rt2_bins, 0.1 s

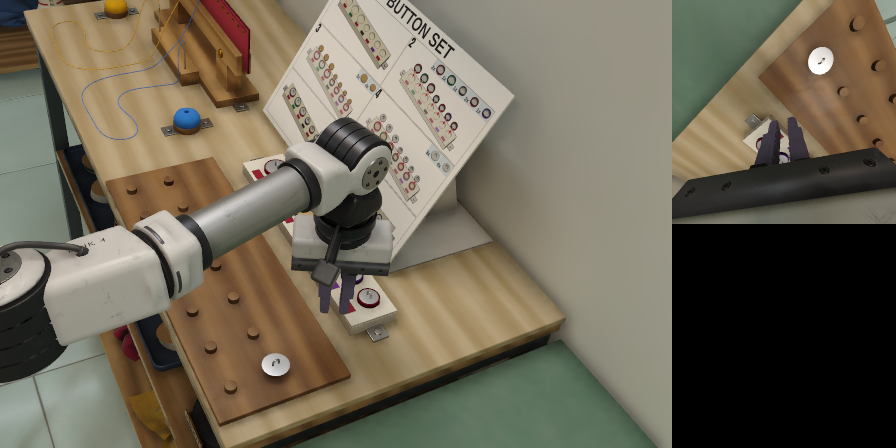R 794 -18 64, 2 1 -100, -100 3 -2, 12. Camera 716 -663 774, 8 74 -67, 100 -2 10

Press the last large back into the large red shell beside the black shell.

0 122 123 128 128 129 114 226
